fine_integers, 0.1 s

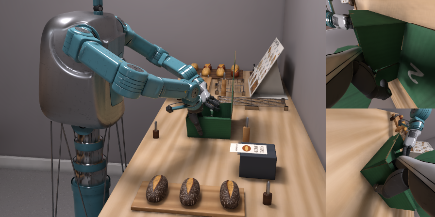R 489 -103 24, 31 0 -95, 0 100 0, 11, tips 16 38 122, 22 64 125, 5 64 125. L 558 139 50, 82 6 -56, -3 100 6, 20, tips 16 -21 106, 17 -70 108, 6 -43 74. Base. Camera 589 -1724 593, -15 95 -28, 99 15 0
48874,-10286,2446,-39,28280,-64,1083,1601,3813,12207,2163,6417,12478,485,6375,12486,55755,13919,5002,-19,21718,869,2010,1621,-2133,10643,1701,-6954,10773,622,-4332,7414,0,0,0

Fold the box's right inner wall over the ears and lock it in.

48861,-10334,2166,-32,28299,-60,0,2058,5529,11565,2060,4933,11987,493,5297,12008,55531,14080,6326,-285,23825,828,1893,1671,-2286,10644,1687,-6895,10763,623,-4333,7427,-1,12,5
